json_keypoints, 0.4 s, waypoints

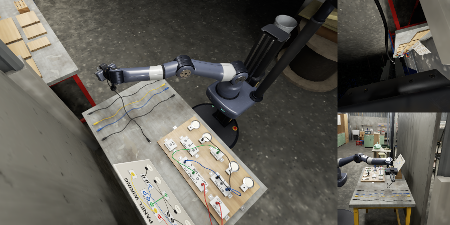R 715 -472 254, 13 -88 -46, 99 14 1, 11. Base. Camera 841 326 1008, -32 -39 -87, -80 60 3
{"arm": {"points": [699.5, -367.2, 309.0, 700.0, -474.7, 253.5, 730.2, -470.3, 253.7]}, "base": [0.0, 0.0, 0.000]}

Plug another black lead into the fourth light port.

{"arm": {"points": [608.6, -337.2, 327.3, 574.1, -428.6, 256.9, 593.3, -434.0, 257.4]}, "base": [0.0, -0.2, 0.000]}
